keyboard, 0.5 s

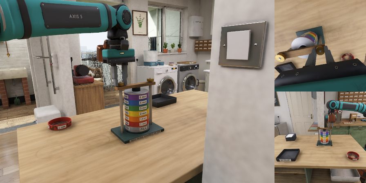R -67 121 661, 0 100 0, -84 0 -55, 27. Base. Camera 342, -1 23 97, 100 2 0

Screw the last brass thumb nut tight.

> w1 e57 x11
